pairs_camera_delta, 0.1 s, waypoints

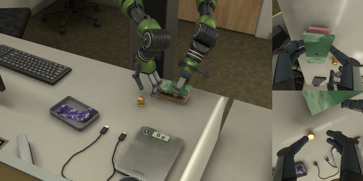R 44 -5 1330, 12 83 54, 73 29 -61, 47, tips 0 -33 146, 12 31 147, -12 32 147. L 172 -10 1370, -23 68 69, -42 57 -70, 60, tips 0 38 145, 12 -38 147, -12 -38 146. Base. Camera 907, 0 -78 -62

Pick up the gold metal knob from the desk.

R: position x=-15 y=+9 z=+2 rotation rx=+3.6 ry=-22.5 rz=-9.8 grip=+1 thumb thumb_x=+0 thumb_y=+0 thumb_z=+0 index index_x=+0 index_y=+0 index_z=+0 middle middle_x=+0 middle_y=+1 middle_z=+0 | L: position x=+0 y=-1 z=+0 grip=-15 thumb thumb_x=+0 thumb_y=-18 thumb_z=-3 index index_x=+0 index_y=+14 index_z=-1 middle middle_x=+0 middle_y=+14 middle_z=-2 | base forward=+0 left=+0 turn_left=+0.0
